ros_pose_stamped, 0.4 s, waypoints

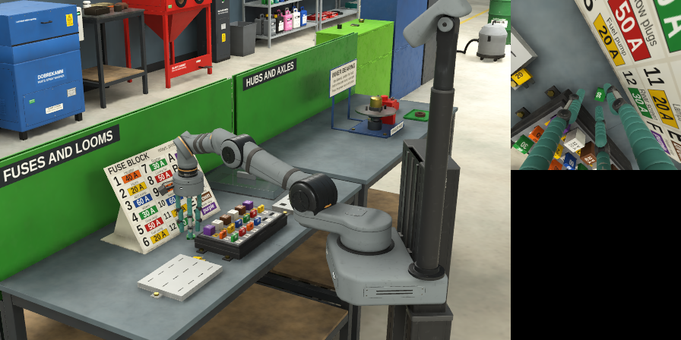R 555 -454 858, 0 -1 -100, 91 -41 0, 45. Base. Camera 426 1730 1875, -4 -94 -35, -100 4 0
pose: {position: {x: 0.5547, y: -0.4541, z: 0.8581}, orientation: {x: 0.841, y: 0.541, z: -0.002, w: 0.004}}
gripper: {position: 0.0450}
base: {forward: 0.0000, left: 0.0000, turn_left: 0.000}

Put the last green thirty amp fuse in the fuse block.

pose: {position: {x: 0.5509, y: -0.4499, z: 0.8361}, orientation: {x: 0.841, y: 0.541, z: -0.003, w: 0.005}}
gripper: {position: 0.0050}
base: {forward: -0.0004, left: -0.0005, turn_left: 0.000}
